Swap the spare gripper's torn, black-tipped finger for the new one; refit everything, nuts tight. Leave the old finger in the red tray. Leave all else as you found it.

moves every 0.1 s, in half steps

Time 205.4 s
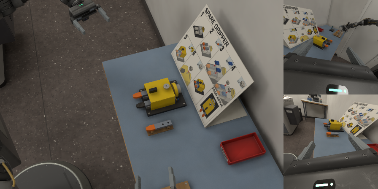C557 R500762345497519598591461510110e449713248 L444737493560512421421495439110e340725522

R500500500500500500460
R499492510497504503460
R497480528491510508460
R494460561482522517460
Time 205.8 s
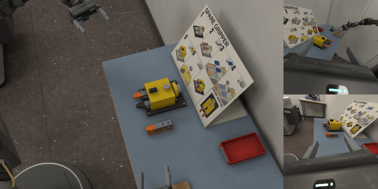C557 R500759348501522598593464508076e448712248 L444737493560512421421495439110e340725522

R490440596472534529460
R484430619465544537467
R481432622462546538500
R479438620460546537500
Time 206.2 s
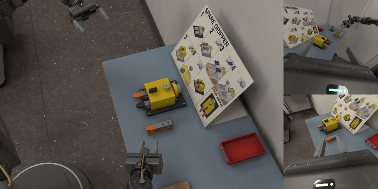C557 R496747370518545587598487487035e453711252 L444737493560512421421495439110e340725522

R483444615461546536500
R484448613461546536500e637496691
R484454611462544534500e628448717
R481458609462544534500e602398727
